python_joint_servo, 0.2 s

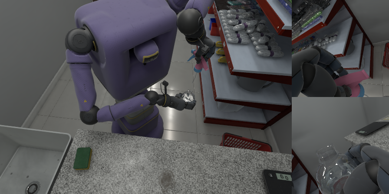R joints 42 26 -69 110 17 -34 103, 425 75 120, -8 88 -46, 100 10 0, 58, tips 16 5 106, 26 79 107, 7 79 107. L joints 140 5 -118 93 122 -106 154, 414 99 361, 0 1 -100, -8 -100 -1, 12, tips 17 -26 105, 26 -53 106, 7 -53 106. Torso joints 435. Camera 671 -374 774, -48 35 -80, 61 79 -1
right.servo_j([0.725, 0.445, -1.211, 1.912, 0.289, -0.593, 1.802])
right.gripper.move(0.058)
right.move_thumb(0.016, 0.005, 0.106)
right.move_index(0.026, 0.079, 0.107)
right.move_middle(0.007, 0.079, 0.107)
left.servo_j([2.436, 0.080, -2.060, 1.625, 2.130, -1.850, 2.689])
left.gripper.move(0.012)
left.move_thumb(0.017, -0.026, 0.105)
left.move_index(0.026, -0.053, 0.106)
left.move_middle(0.007, -0.053, 0.106)
torso.move(0.435)

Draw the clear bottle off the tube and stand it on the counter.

right.servo_j([0.591, 0.517, -1.087, 2.007, 0.118, -0.700, 1.910])
right.gripper.move(0.043)
right.move_thumb(0.019, 0.046, 0.097)
right.move_index(0.026, 0.048, 0.100)
right.move_middle(0.007, 0.061, 0.105)
left.servo_j([2.437, 0.079, -2.056, 1.629, 2.121, -1.845, 2.681])
left.gripper.move(0.000)
left.move_thumb(0.021, -0.058, 0.089)
left.move_index(0.026, -0.029, 0.092)
left.move_middle(0.007, -0.040, 0.100)
torso.move(0.434)
